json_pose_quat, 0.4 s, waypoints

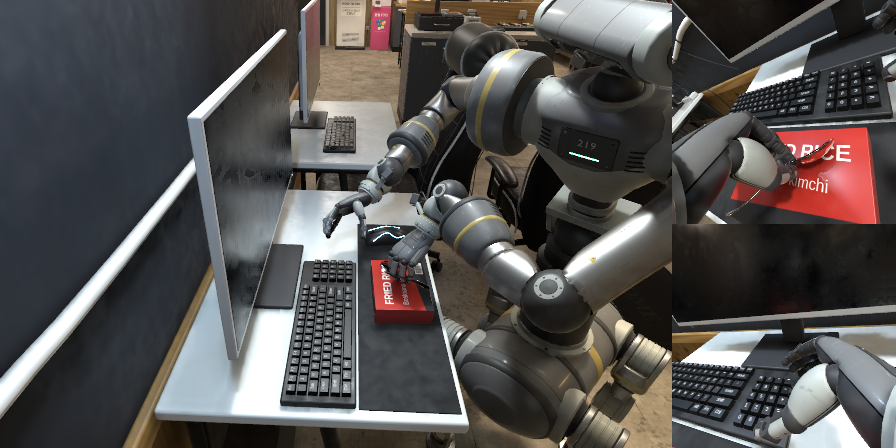R 385 -401 826, 58 53 -61, 68 -73 1, 70, tips 12 -2 104, 18 81 106, 3 80 105, -10 81 102, -23 80 90. L 376 -244 791, 0 -11 -99, -100 7 0, 0, tips 12 -33 104, 17 -43 105, 4 -43 105, -11 -38 103, -23 -40 92. Camera 990 207 1380, -58 -62 -52, -73 68 1
{"right": {"position": [0.385, -0.401, 0.826], "rotation": [0.157, -0.835, -0.329, -0.411], "gripper": 0.070, "thumb": [0.012, -0.002, 0.104], "index": [0.018, 0.081, 0.106], "middle": [0.003, 0.080, 0.105], "ring": [-0.010, 0.081, 0.102], "little": [-0.023, 0.080, 0.090]}, "left": {"position": [0.376, -0.244, 0.791], "rotation": [0.038, 0.681, -0.730, 0.037], "gripper": 0.000, "thumb": [0.012, -0.033, 0.104], "index": [0.017, -0.043, 0.105], "middle": [0.004, -0.043, 0.105], "ring": [-0.011, -0.038, 0.103], "little": [-0.023, -0.040, 0.092]}}

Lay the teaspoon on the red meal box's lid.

{"right": {"position": [0.386, -0.401, 0.826], "thumb": [0.013, -0.002, 0.104], "ring": [-0.010, 0.082, 0.102], "little": [-0.023, 0.081, 0.089]}, "left": {"position": [0.376, -0.244, 0.788], "rotation": [0.039, 0.681, -0.730, 0.038], "thumb": [0.013, -0.034, 0.103], "index": [0.018, -0.042, 0.104], "middle": [0.004, -0.042, 0.105], "ring": [-0.011, -0.038, 0.102]}}
